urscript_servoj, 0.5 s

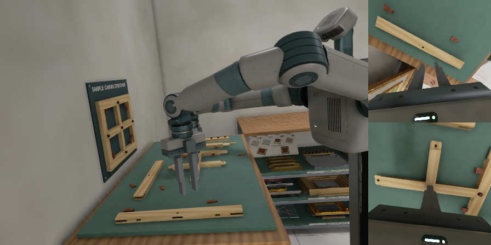R joints 79 58 -77 105 85 -95 64, 581 -365 894, 0 0 -100, -30 -95 0, 0. L joints 113 18 -123 76 -62 73 157, 709 130 973, 0 0 -100, -94 -35 0, 33. Torso joints 657. Base. Camera 824 897 1314, -16 -97 -17, -98 18 -12
servoj([1.3705, 1.0065, -1.3398, 1.8327, 1.4801, -1.6564, 1.1129]) # right
rq_move(255) # right
servoj([1.9712, 0.3201, -2.1457, 1.3211, -1.0761, 1.2688, 2.7373]) # left
rq_move(189) # left
set_torso([0.657])
set_base([0.000, 0.000, 0.0000])

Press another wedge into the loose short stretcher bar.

servoj([1.3742, 1.0105, -1.3342, 1.8402, 1.4854, -1.6611, 1.1153]) # right
servoj([1.9756, 0.3223, -2.1458, 1.3296, -1.0768, 1.2672, 2.7427]) # left
